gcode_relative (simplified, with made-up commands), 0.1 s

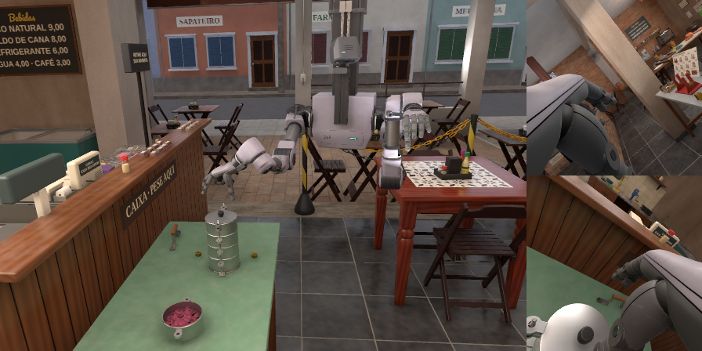R 677 -370 1087, 4 -16 -99, 6 -98 16, 96, tips 15 -11 123, 26 105 125, 5 106 125, -11 40 66, -27 38 59. L 566 291 1299, 57 5 -82, -82 -2 -57, 96, tips 15 12 123, 26 -105 124, 5 -106 125, -16 -106 122, -40 -102 103. Base. Camera 1883 248 1601, -89 -32 -31, -33 94 -3

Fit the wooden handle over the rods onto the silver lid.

T1 G91 G1 X-6.3 Y-15.0 Z-6.0 A-0.7 B0.1 C0.9 S81.8
T1 M100 (thumb) 0.0 3.5 -0.1
T1 M100 (index) -0.2 -3.4 0.0
T1 M100 (middle) 0.0 -3.7 0.0
